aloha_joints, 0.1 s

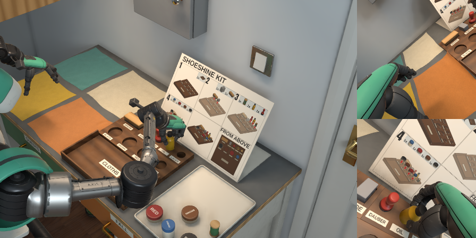R joints 81 27 -83 77 46 -62 55, 647 -72 61, 0 0 -100, 100 7 0, 24, tips 15 25 124, 24 65 125, 6 64 126, -10 43 56, -22 42 51. L joints 13 39 24 143 49 -112 20, 379 317 212, 0 0 -100, -100 0 0, 96, tips 15 12 123, 21 -106 124, 4 -106 125, -13 -107 122, -28 -104 102. Torso joints 240. Base. Camera -139 -981 1172, 51 57 -65, 74 -67 1
[0.234, 0.682, 0.415, 2.488, 0.859, -1.954, 0.341, 1.00, 0.015, 0.012, 0.123, 0.021, -0.106, 0.124, 0.004, -0.106, 0.125, -0.013, -0.107, 0.122, -0.028, -0.104, 0.102, 1.416, 0.469, -1.454, 1.349, 0.810, -1.077, 0.955, 0.25, 0.015, 0.025, 0.124, 0.024, 0.065, 0.125, 0.006, 0.064, 0.126, -0.010, 0.043, 0.056, -0.022, 0.042, 0.051, 0.240, 0.000, 0.000, 0.000]

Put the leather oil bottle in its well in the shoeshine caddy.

[0.235, 0.683, 0.414, 2.487, 0.859, -1.954, 0.341, 1.00, 0.015, 0.012, 0.123, 0.021, -0.106, 0.124, 0.004, -0.106, 0.125, -0.013, -0.107, 0.122, -0.028, -0.104, 0.102, 1.416, 0.467, -1.454, 1.347, 0.810, -1.076, 0.954, 0.10, 0.015, 0.031, 0.123, 0.023, 0.062, 0.124, 0.006, 0.061, 0.125, -0.010, 0.042, 0.056, -0.021, 0.041, 0.052, 0.240, 0.000, 0.000, 0.000]
